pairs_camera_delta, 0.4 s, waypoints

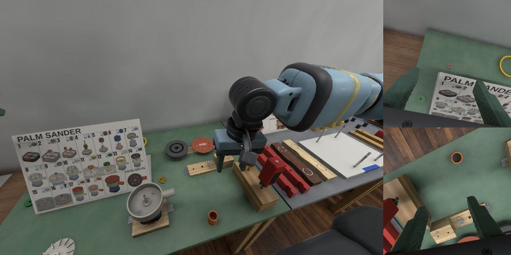R 112 112 386, -1 80 60, -100 4 -6, 57. L -603 -39 383, -16 34 93, 96 -16 22, 78. Base. Head -16 36. Camera 566, 0 -80 -59

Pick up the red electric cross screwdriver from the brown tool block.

R: position x=+150 y=-27 z=+19 rotation rx=+0.1 ry=-9.3 rz=-7.7 | L: position x=+0 y=+0 z=+0 | base forward=+0 left=+0 turn_left=+0.0
